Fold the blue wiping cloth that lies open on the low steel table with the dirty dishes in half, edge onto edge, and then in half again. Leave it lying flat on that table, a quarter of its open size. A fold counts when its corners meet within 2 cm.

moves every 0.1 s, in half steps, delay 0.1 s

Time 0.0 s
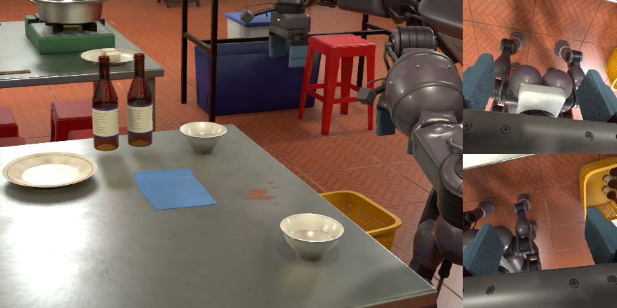C520 R540601685500600500462500593094e569569765 L588615589501600499463501593094e596604510

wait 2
R497502499
R493504499497502499500
R489506496e497510499
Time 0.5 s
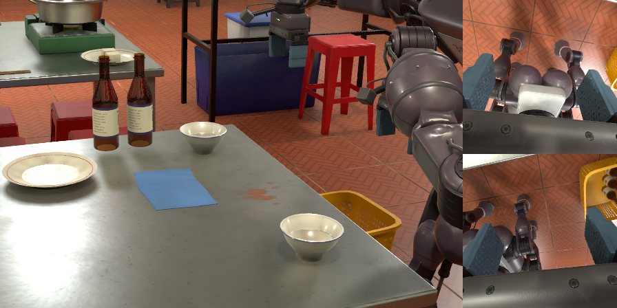C520 R540601685500600500462500593094e569569765 L588615589501600499463501593094e596604510

R485508496497502499500e493514494
R481510493497504497500e490516493
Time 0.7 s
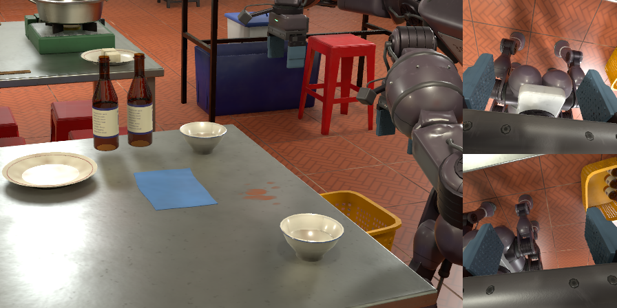C520 R539602684501600498463502593094e569570765 L587615589501600499463501593094e596604510

R477516493494504496500e493518494
R472518491494504496500e490522493
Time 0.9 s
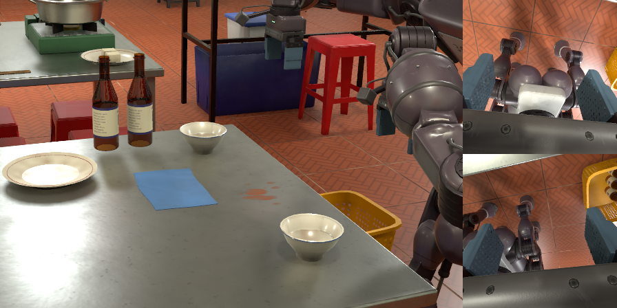C520 R537602684501600497464503593094e568571764 L588615589501600499463501593094e596604510

R468520488495506498500e487524491
R465522485495506498500e483528488
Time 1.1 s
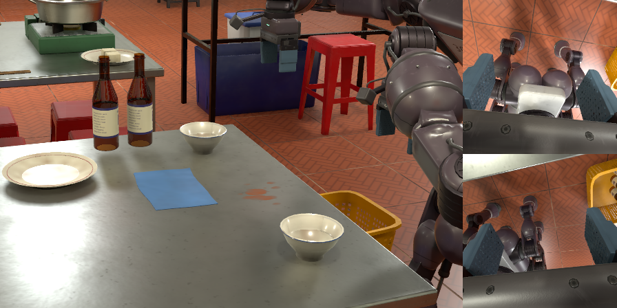C520 R535604683503600495466506594094e567573764 L587615589500600499463501593094e596604510

R464526484492506497500e482526484
R462530480492506497500e478526481
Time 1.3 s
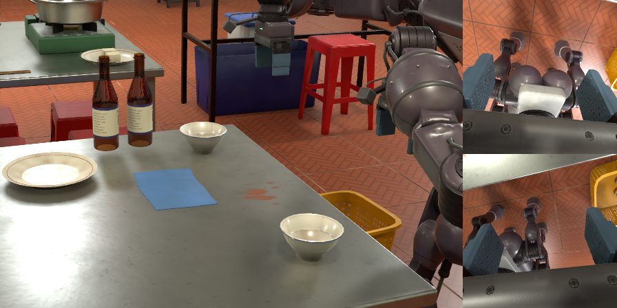C520 R531606681503600493468508594094e565576762 L587615589500600499463501593094e596604510

R457530478494506496500e474528477
R456532476494504496500e472528473
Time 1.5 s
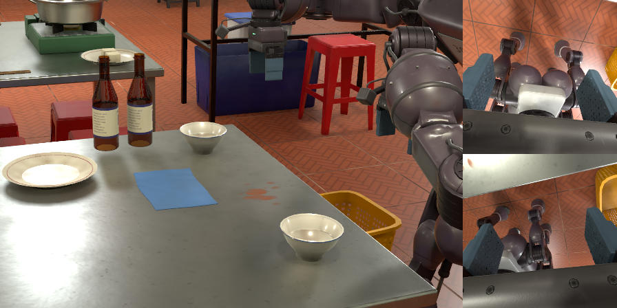C520 R527610679505599490470511595094e563579760 L587615589501600499463501593094e596604510

R457536474494504496500e472528473
R455538470494504496500e471528470
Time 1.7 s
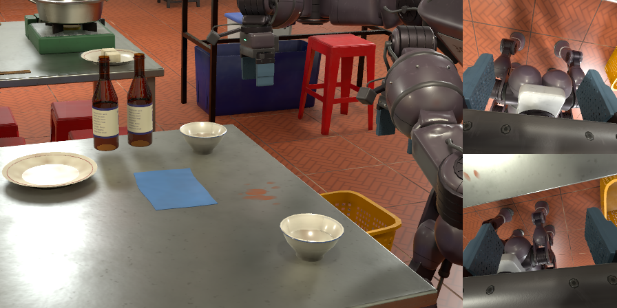C520 R523613677506599488472513595094e560581758 L587615589500600499463501593094e596604510

R454538466e467526467
R455538465497502497500e465522463
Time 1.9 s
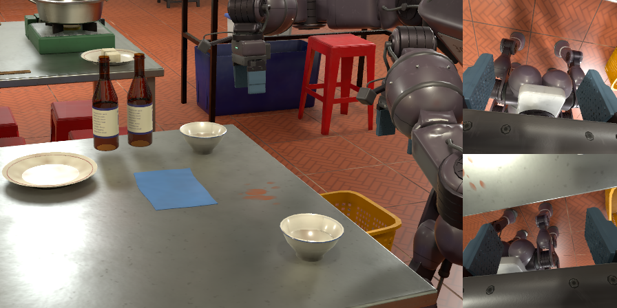C520 R518617674507599486473515595094e557584755 L587615589501600499463501593094e596604510

R456540463e465520461
R456540461e464518459
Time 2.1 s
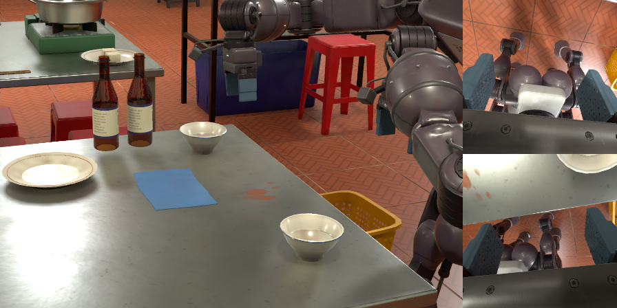C520 R514620670508599485474517595094e554587751 L588615589500600499463501593094e596604510

R457538460502500499500e461512458
R458536462503498501500e461506458
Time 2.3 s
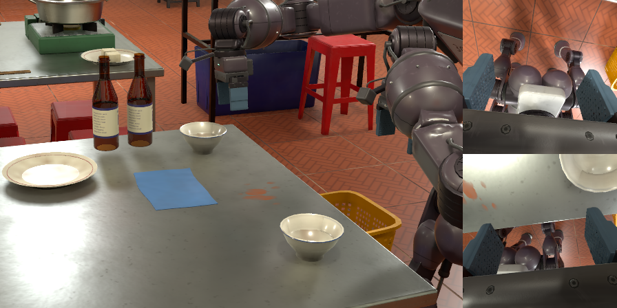C520 R509625666509598485474517595094e550589747 L587615589500600499463501593094e596604510

R460532461503498501500e463502458
R462530460503498503500e465502457
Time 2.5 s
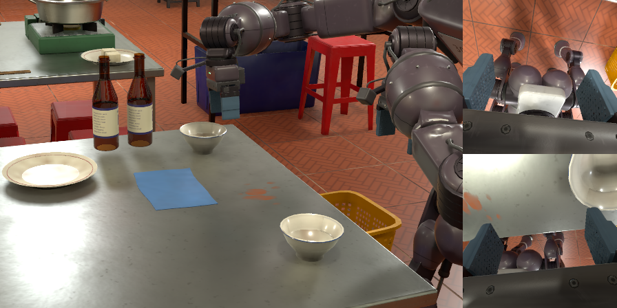C520 R505628662510599486474516595094e546589743 L587615589501600499463501593094e596604510

R461528463506498504500e465498457
R463526467506496504500e466496459
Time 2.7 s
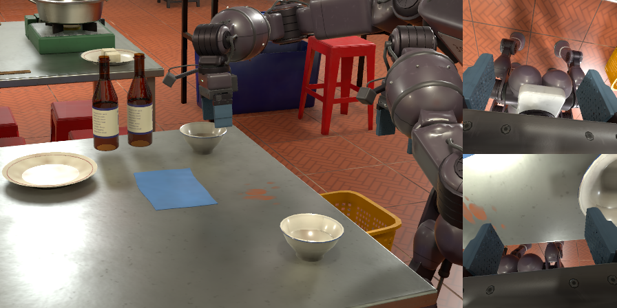C520 R501631658509599487473515595094e542590738 L587615589500600499463501593094e596604510

R463522468506496504500e468492460
R467518471507498506500e472490462
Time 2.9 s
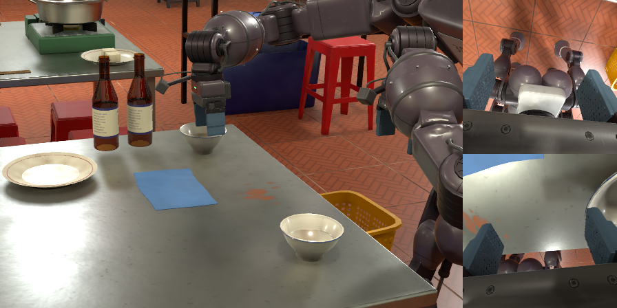C520 R497634654508599490471512595094e538589734 L587615589501600499463501593094e596604510

R469514475507498506500e474488463
R472514478507498506500e477488469
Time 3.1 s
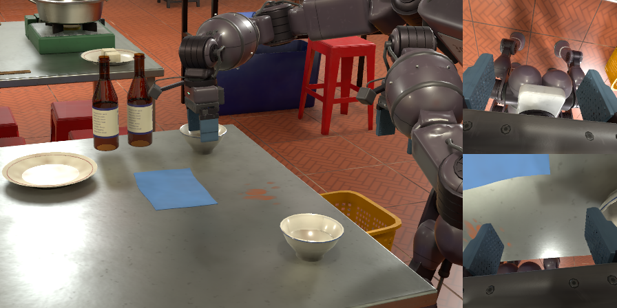C520 R493636651507599492470509595094e535588729 L587615589500600499463501593094e596604510

R473510479505496506500e479488470
R476506482505496506500e482488475
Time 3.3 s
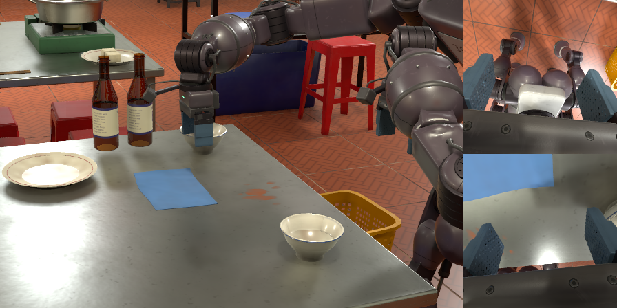C520 R490638649505600495469507595094e533587726 L587615589501600499463501593094e596604510

R478502486505498506500e485488476
R482504490506500504500e487490482
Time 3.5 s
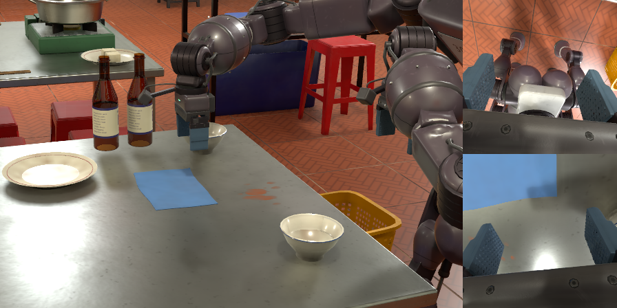C520 R488638647503600497468504595094e531586723 L587615589500600499463501593094e596604510

R485504491503500503500e491492484
R489502496e493494490
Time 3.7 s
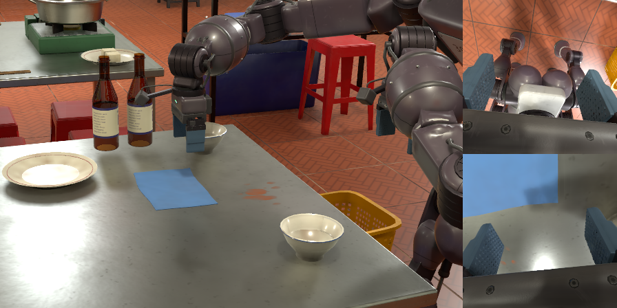C520 R486639646501600499468502595094e529585721 L587615589501600499463501593094e596604510

R494500496501498502500
R497500499
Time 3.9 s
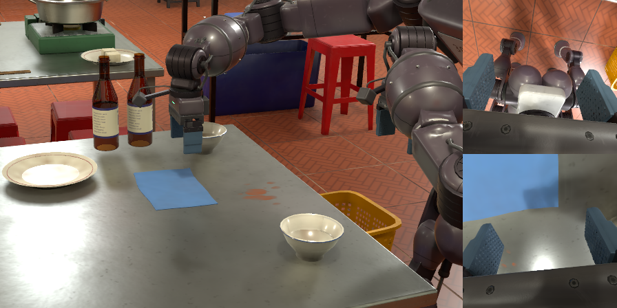C520 R484639645501600499468501595094e529584720 L587615589500600499463501593094e596604510

hold
hold
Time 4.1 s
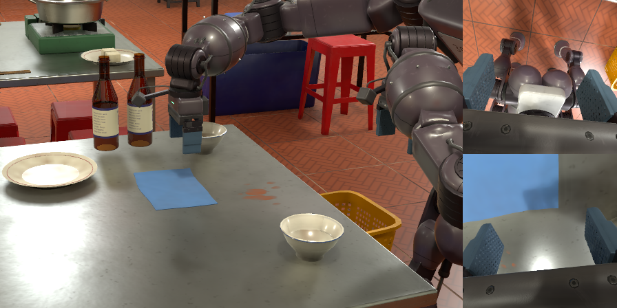C520 R484639645500600500467500594094e529584720 L587615589501600499463501593094e596604510

R492504502500500500460
R484510503500500500460
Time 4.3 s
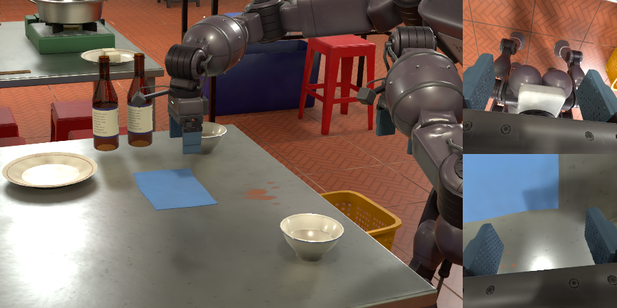C520 R484639645500600500467500594094e529584720 L587615589501600499463501593094e596604510

R471524504500500500460
R462534504
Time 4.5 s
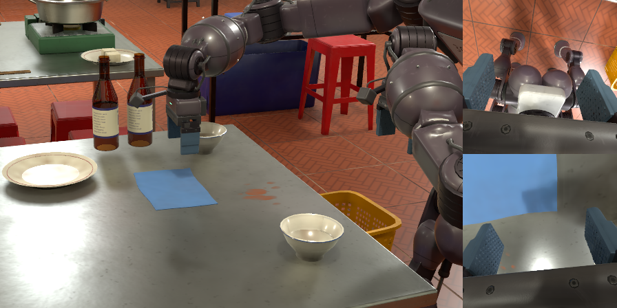C520 R483640645500600500467500594094e528585719 L587615589500600499463501593094e596604510

R458544504500500500460
R462548504501500502469
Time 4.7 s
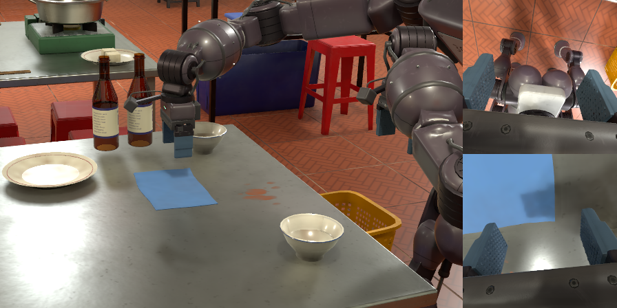C520 R479643646500600500467500594077e528586717 L588615589500600499463501593094e596604510

R470548503
R479546503
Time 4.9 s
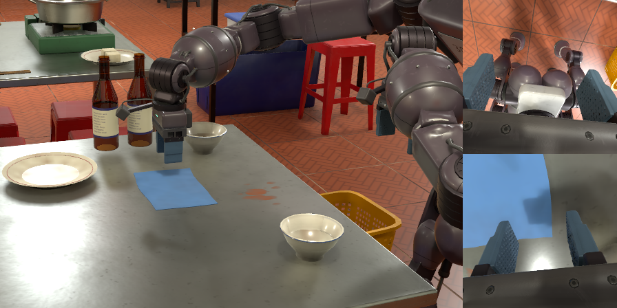C520 R475648646500600500467500594054e527589714 L587615589501600499463501593094e596604510

R487540501
R495534503
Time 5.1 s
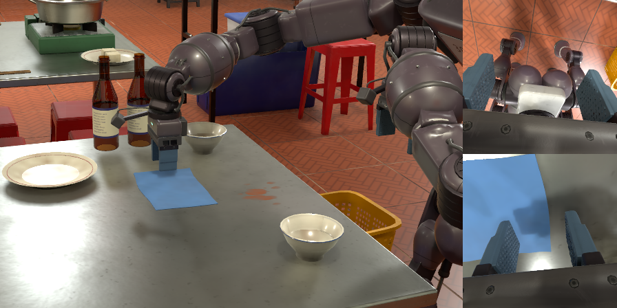C520 R472653646500600500467500594054e527591712 L587615589500600499463501593094e596604510

R498524501
R499520503
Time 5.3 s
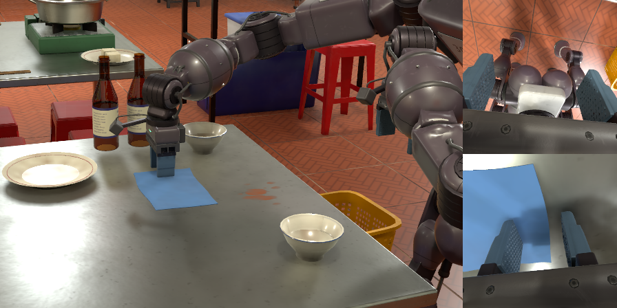C520 R472656646500600500467500594046e527592711 L587615589500600499463501593094e596604510

hold
hold
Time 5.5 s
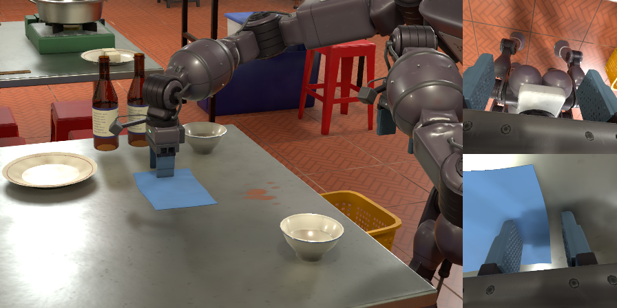C520 R471656646500600499467501594046e527593711 L588615589500600499463501593094e596604510

hold
hold
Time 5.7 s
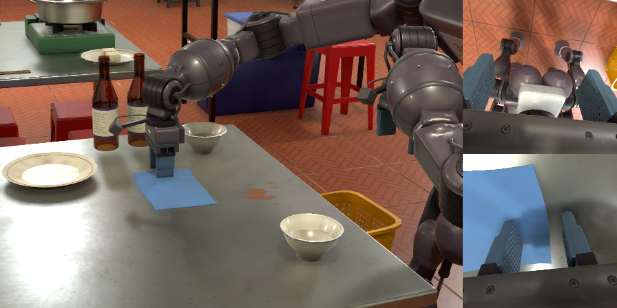C520 R471656646500600498467501594046e527593711 L588615589500600499463501593094e596604510

R501514502504500500488
R502510499504500500476
R505508496
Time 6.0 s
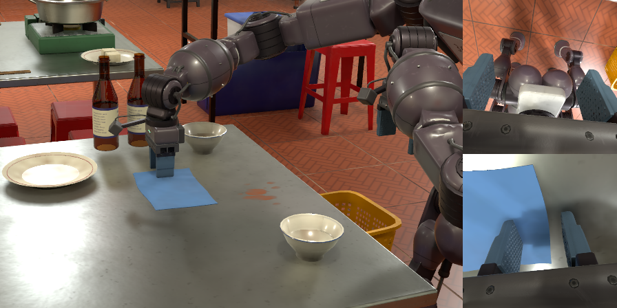C520 R471656646500600498467501594046e527593711 L588615589501600499463501593094e596604510

R505508491503500501464
R506508489
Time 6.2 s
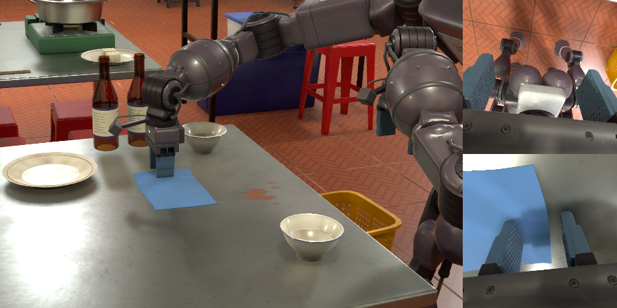C520 R472656646500600499467501594040e527593711 L588615589501600499463501593094e596604510

R506508489503500501490
R506510489503500501494
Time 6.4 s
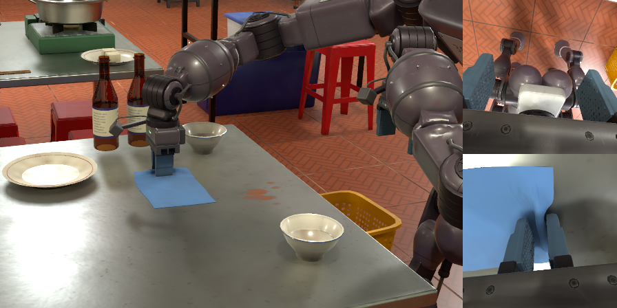C520 R472656644500600499467501594011e527593710 L588615589500600499463501593094e596604510

R507510486502500499495
R506510489502500499492
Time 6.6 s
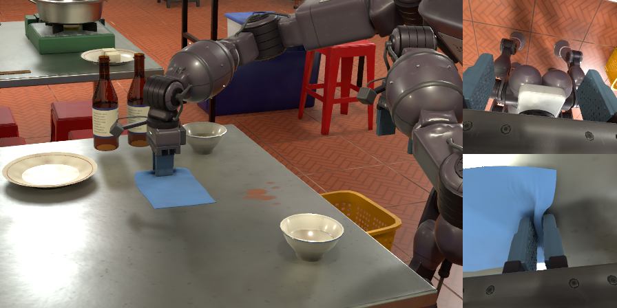C520 R472656643500600500467500594015e527593709 L588615589500600499463501593094e596604510

R505508491500500500493
R504506494500500500493
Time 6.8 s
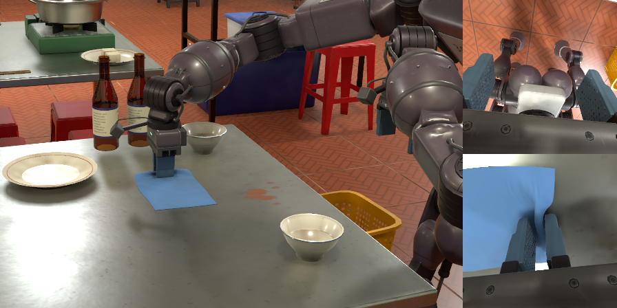C520 R473656642500600500467500594015e527593708 L588615589500600499463501593094e596604510

R502500499
R501484497505500502500
